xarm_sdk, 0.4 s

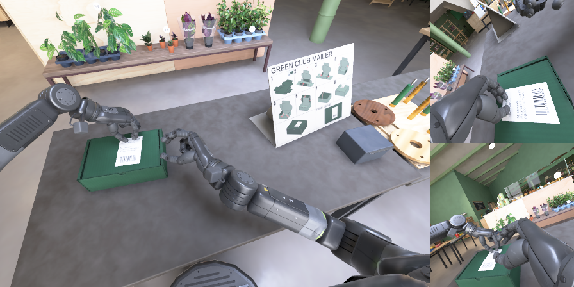R 430 57 184, 33 90 -28, 90 -21 37, 27, tips 16 26 125, 24 67 126, 6 68 125, -10 40 66, -22 40 59. L 572 197 94, 0 0 -100, -39 92 0, 11, tips 17 -34 124, 23 -60 125, 6 -60 125, -10 -41 63, -22 -40 57. Base. Head -10 48. Camera 88 -13 596, 63 -12 -77, -17 -98 1
right.set_servo_cartesian([429.9, 56.7, 184.3, 127.3, -62.0, 126.2])
right.set_gripper_position(237)
right.move_thumb(15.6, 25.8, 124.8)
right.move_index(24.0, 67.2, 125.5)
right.move_middle(5.9, 67.9, 125.0)
right.move_ring(-10.1, 40.1, 66.0)
right.move_little(-21.7, 39.5, 59.1)
left.set_servo_cartesian([572.2, 197.2, 94.5, -179.9, 0.1, -156.8])
left.set_gripper_position(100)
left.move_thumb(16.5, -33.9, 123.9)
left.move_index(23.4, -60.0, 124.7)
left.move_middle(6.1, -60.4, 124.7)
left.move_ring(-9.5, -41.0, 63.0)
left.move_little(-21.7, -39.8, 56.8)
base.move(0.0, 0.0, 0.0)
head.move(-10.0, 48.0)

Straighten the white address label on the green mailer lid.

right.set_servo_cartesian([430.3, 56.9, 184.3, 127.4, -62.0, 126.2])
right.set_gripper_position(239)
right.move_thumb(15.8, 25.9, 124.7)
right.move_middle(5.9, 68.5, 125.0)
right.move_ring(-10.2, 40.1, 65.9)
right.move_little(-21.4, 39.5, 58.8)
left.set_servo_cartesian([571.6, 198.0, 87.8, -179.8, 0.1, -153.8])
left.set_gripper_position(95)
left.move_thumb(14.9, -34.4, 123.8)
left.move_index(23.7, -60.2, 125.6)
left.move_middle(6.1, -60.4, 125.3)
left.move_ring(-9.6, -41.0, 62.9)
left.move_little(-21.5, -40.1, 56.5)
